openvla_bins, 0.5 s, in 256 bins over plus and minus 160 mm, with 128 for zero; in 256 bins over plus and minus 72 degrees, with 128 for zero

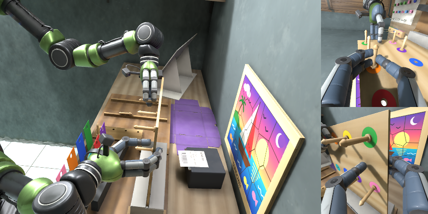R -24 102 589, 84 -20 50, 53 47 -70, 32, tips 0 -25 145, 12 24 147, -12 24 147. L -31 -21 690, 4 71 -70, -7 70 71, 2, tips 0 10 145, 12 -9 146, -12 -9 146. Base. Camera 614, 9 -86 -50

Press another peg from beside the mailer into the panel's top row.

122 127 128 128 128 128 41 128 128 128 128 127 128 128 127 128 132 128 128 128 128 128 0 128 128 128 128 128 128 128 128 128 128 128 128
